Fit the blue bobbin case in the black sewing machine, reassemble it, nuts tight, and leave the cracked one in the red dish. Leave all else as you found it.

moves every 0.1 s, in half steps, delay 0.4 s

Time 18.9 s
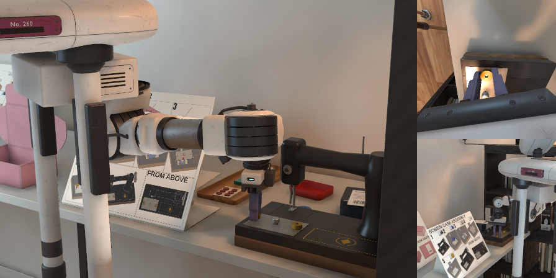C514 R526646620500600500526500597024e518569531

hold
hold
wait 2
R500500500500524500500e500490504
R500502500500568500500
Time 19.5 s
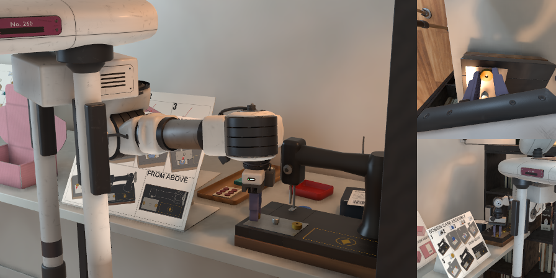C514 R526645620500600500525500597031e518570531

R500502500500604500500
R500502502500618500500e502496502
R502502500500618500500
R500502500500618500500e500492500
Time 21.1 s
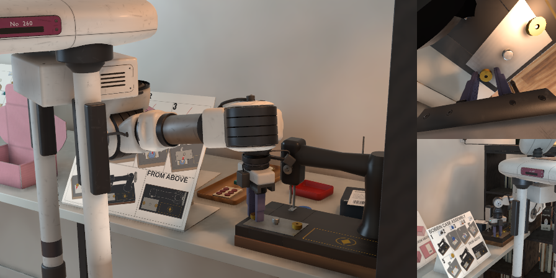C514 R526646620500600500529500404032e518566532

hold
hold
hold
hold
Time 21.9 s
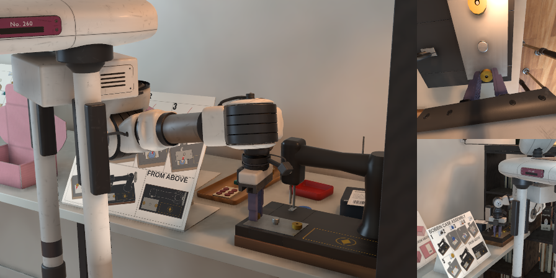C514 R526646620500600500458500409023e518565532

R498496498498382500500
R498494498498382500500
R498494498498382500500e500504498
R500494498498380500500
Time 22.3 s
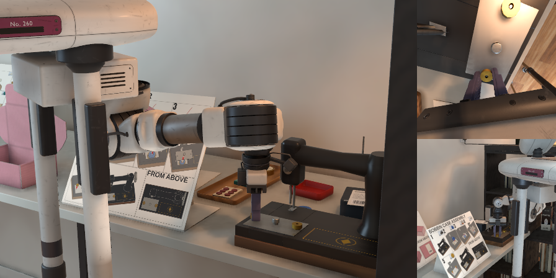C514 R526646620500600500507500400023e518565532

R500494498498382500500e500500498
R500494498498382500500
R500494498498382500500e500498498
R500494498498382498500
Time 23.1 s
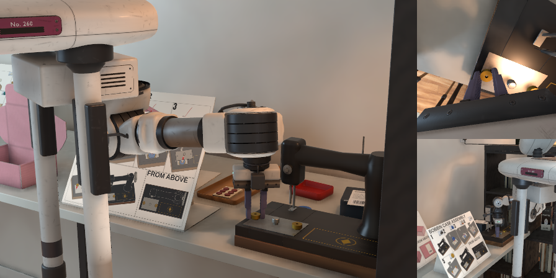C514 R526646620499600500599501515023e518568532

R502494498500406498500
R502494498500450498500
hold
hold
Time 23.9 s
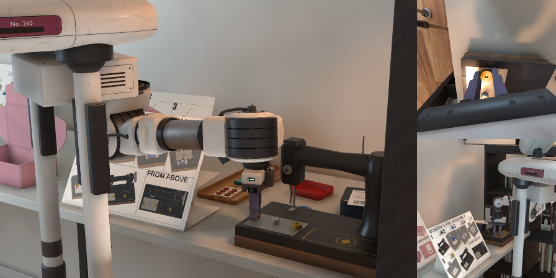C514 R526646620499600500525500597023e518570531

hold
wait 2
R500502500500524500500e500492502
R500502500500568500500
R500502500500604500500
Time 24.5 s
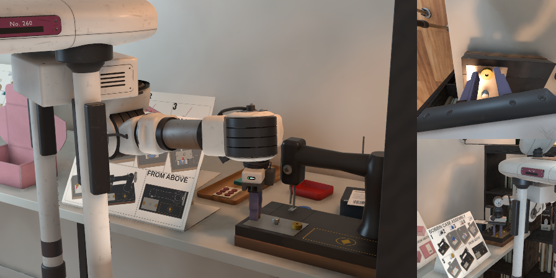C514 R526645619500600500526500597032e518570531

R500502500500618500500e502496504
R500502500500618500500
R500502500500618500500e502492504
R500502500502618500500
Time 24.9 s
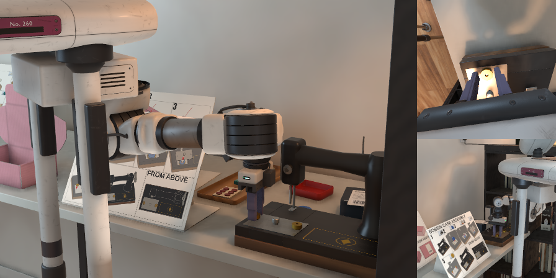C514 R526645620500600500553500585032e518569531

R500500500502618500500e498492500
R500500500502618500500
R500500500500618500500e500492500
R500500500500620502500
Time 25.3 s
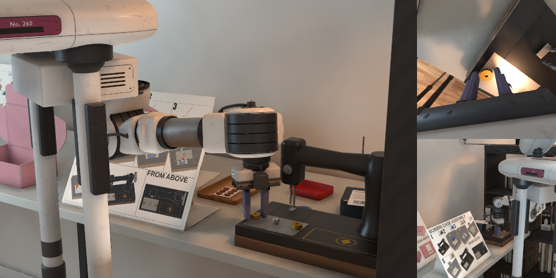C514 R526646620500600500598500518032e518568532

R500500500500620500500e500490500
R500500502502618500500
R500500502502618500500e500492504
R500500500500618500500
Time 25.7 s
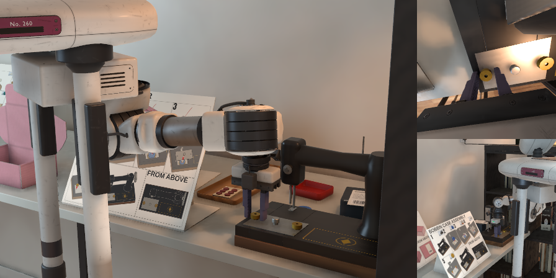C514 R526646619500600500580500440032e518567532

R500500498500618500500
R500500500500594500468e500494500
R500498500502550500500
hold
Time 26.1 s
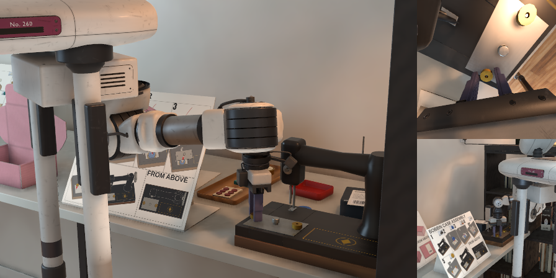C514 R526646620500600500509500400032e518566532

hold
hold
hold
R500500500500476500500
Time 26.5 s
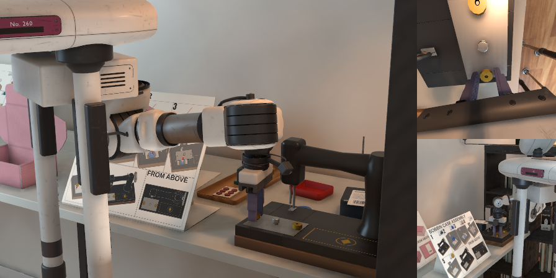C514 R526645620500600500457500410024e518565532

R500500500498432500500
R500498500498396500500e502504500
R500498500498382500500
R498496498498382500500e500500502
R498496498498382500500
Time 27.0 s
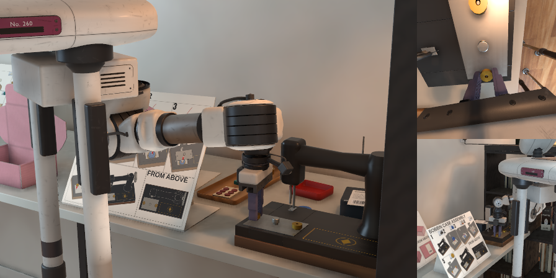C514 R526645620500600500468500405024e518566532

R498496498498382500500e500500500
R500496498498382500500
R500496498498382500500e500498498
R500496498498380500500
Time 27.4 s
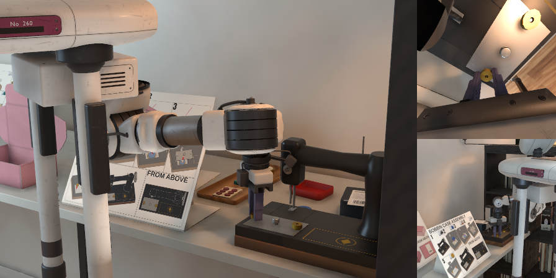C514 R526645620500600501537500407024e518567532

R500496498498380498500e500500500
R500496498498382498500
R500496498498382498500e500500498
R500496498498382498500
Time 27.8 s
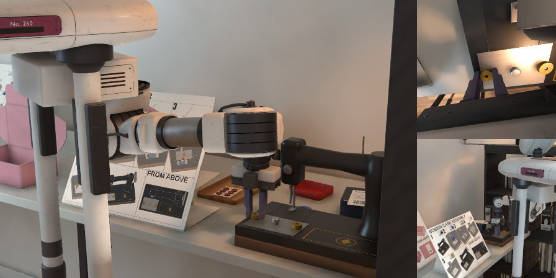C514 R526645620500600501593501464024e518568531

R500496498500382500500e500500502
R502496498500382500500
R502496498500406500500
R502496498500450498500
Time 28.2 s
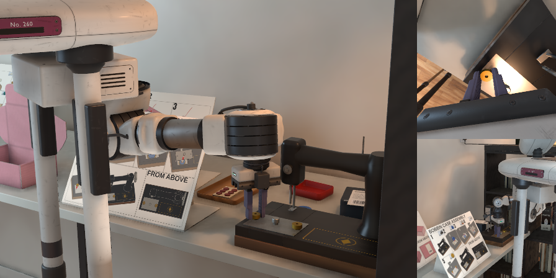C514 R526645620500600500584500554024e518569531

hold
hold
R502496498500500498510
R502496498500500498508
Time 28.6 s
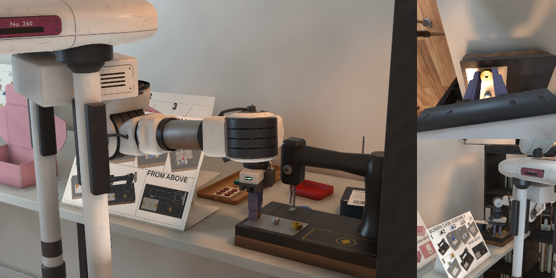C514 R526645620499600500532500595024e518570531

hold
R500498500500502500500
R500500500500508500500e500492502
R500502500500546500500e500492502
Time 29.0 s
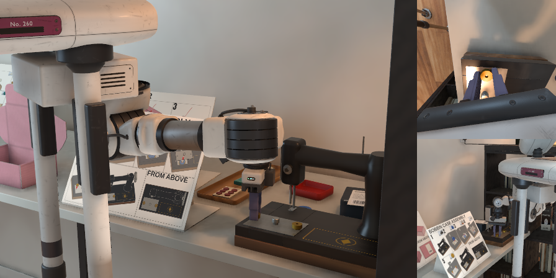C514 R526645620500600500525500597025e518570531

R500502500500590500500
R500502500500614500500e502496504
R500502500500618500500
R500502500500618500500e500496498
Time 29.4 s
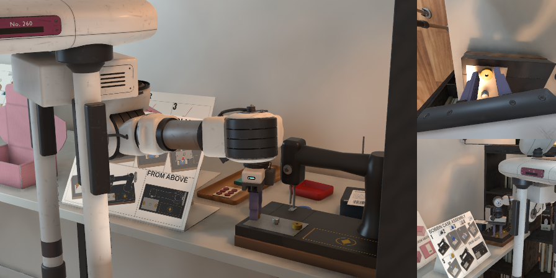C514 R526645620500600500527500596032e518570531

R500502500502618500500
R500500500502618500500e498494500
R500500500500618500500
R500500500500618500500e502492506
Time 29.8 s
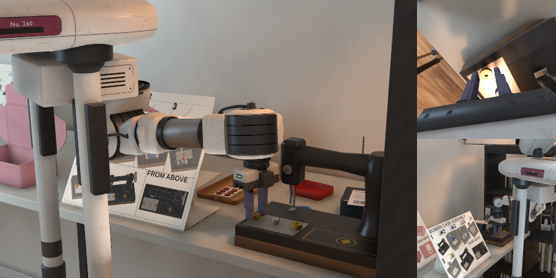C514 R526645620500600500583500556032e518569531

R500500500500618500500
R500500500502620500500e498492500
R500500500502620500500
R500500500502618500500e498492500
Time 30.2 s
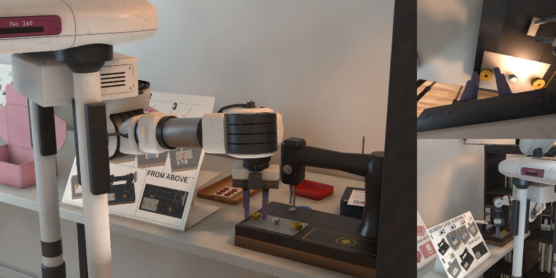C514 R526645619500600500597500477032e518568531

R500500500500618500500
R500500500500618500500e502492506
R500500500500610500468
R500500500502572500500
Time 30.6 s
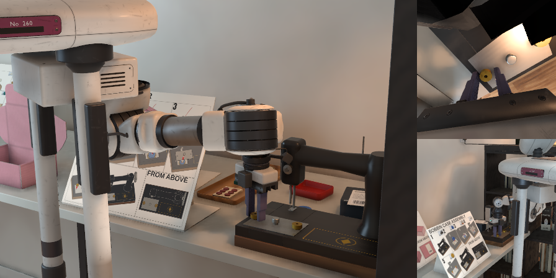C514 R526645619500600500539500408032e518567532

R500500500502530500500
hold
hold
hold
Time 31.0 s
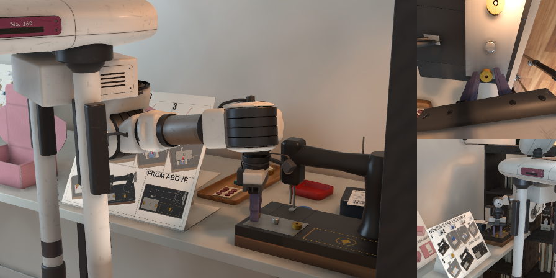C514 R526645620500600500470500405032e518566532

R500500500500492500500
R498498500498454500500e502496502
R498498500498412500500
R498496500498388500500e500500498
R498496500498382500500
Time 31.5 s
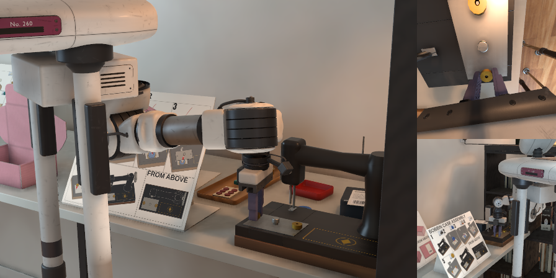C514 R526645620500600500458501409024e518566532

R498494498498380500500e500500502
R498494498498380500500
R498494498498380500500e500500500
R498494498498382500500
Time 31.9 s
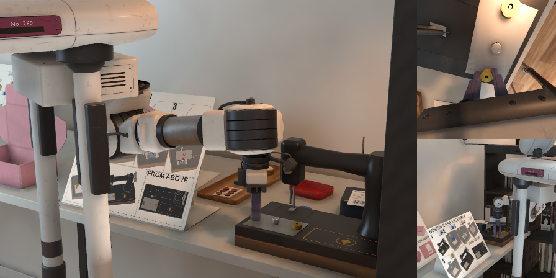C514 R526645620500600500506500400024e518567532

R500494498498382500500e500500498
R500494498498380500500
R500494496498380500500e500498500
R500494496498380498500
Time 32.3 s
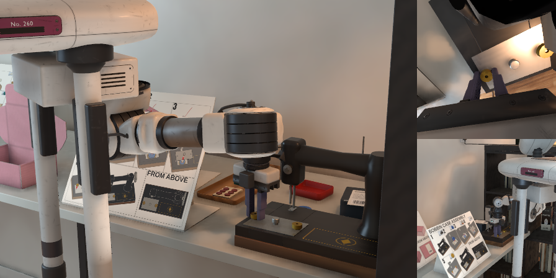C514 R526645620500600501578500438024e518568531

R500494496498382498500e500498502
R500494496498382498500
R502494498498382498500e500498500
R502494498498388500500
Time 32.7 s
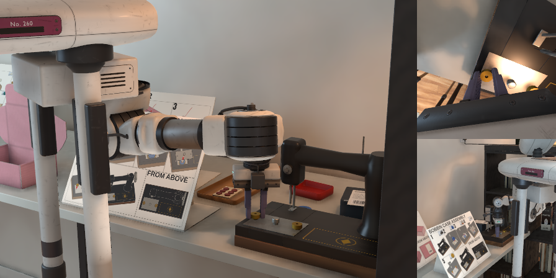C514 R526645620499600501599501516024e518569531

R502494498500426500500
hold
R502494498500494498500
hold
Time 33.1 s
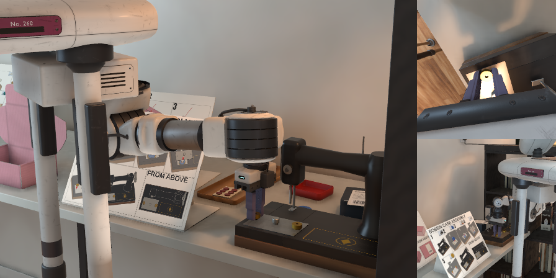C514 R526645620500600500555500583024e518570531

hold
R502494498500502500510
R502494498500502498508
hold
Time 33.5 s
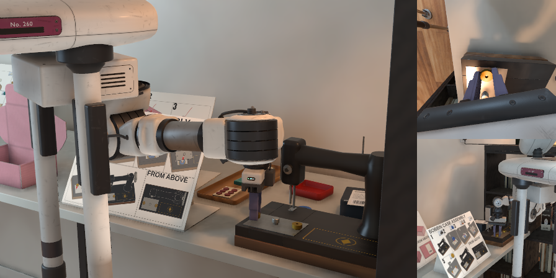C514 R526645620499600500526500597024e518571531

hold
R500502500500524500500e500490502
R500502500500568500500
R500502500500604500500
R500502500500618500500e502498502
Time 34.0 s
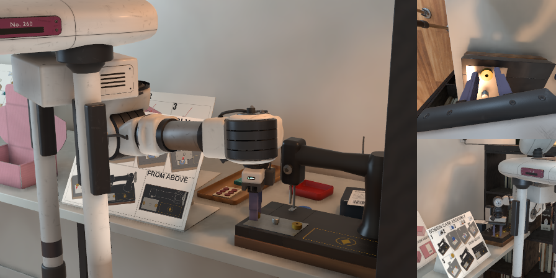C514 R526645620500600500526500597032e518571531

R500502500500618502500
R500502500502618500500e500496504
R500502502502618500500
R500500500500618500500e500492500
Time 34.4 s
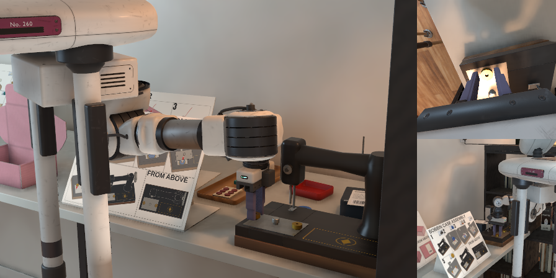C514 R526645620500600500569500572032e518570531

R502500500500618500500
R500500500500620500500e500492502
R500500500502620500500
R500500500502618500500e498492500
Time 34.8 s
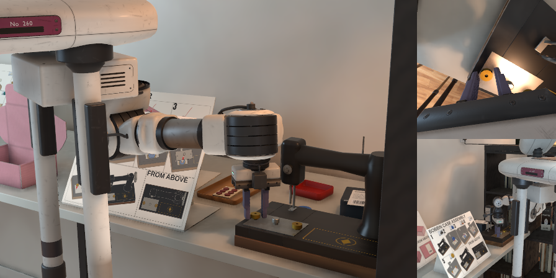C514 R526645620500600500600500508032e518569531

R500500500500618500500
R500500500500618500500
R500500500500618500500e500494500
R500500500502618500500
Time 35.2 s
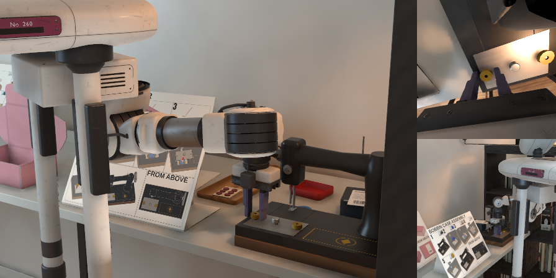C514 R526645620500600500573500431032e518568531

R500500500502594500468
R500500500500550500500
hold
hold
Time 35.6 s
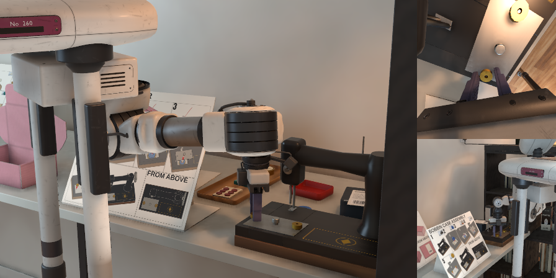C514 R526645620500600500499500400032e518567532

hold
hold
R500498500500476500500e500496502
R500498500500432500500
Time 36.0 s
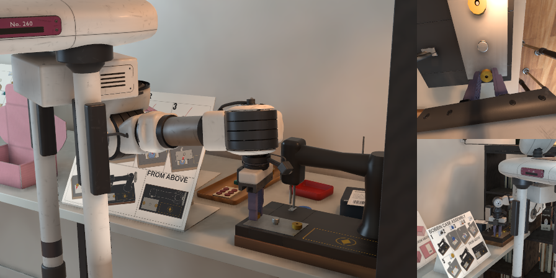C514 R526645620500600500457500410023e518567532

R500496500500396500500e498500498
R500496500500382500500
R498494500498382500500e500498498
R498494498498382500500
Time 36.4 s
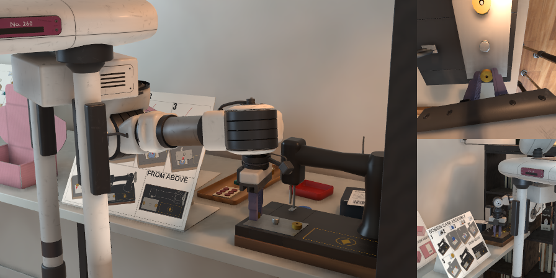C514 R526645620500600500468500405023e518567532

R498494498498382500500e500500500
R500494498498382500500
R500494498498380500500e500498500
R500494498498380500500
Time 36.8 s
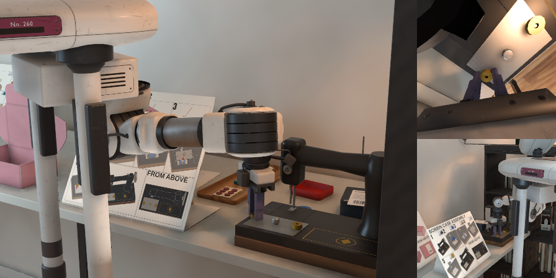C514 R526645620500600500546500411023e518568531

R500494498498382500500e500496498
R500494496498382500500
R500494496498382498500
R500494498498382498500e500502498
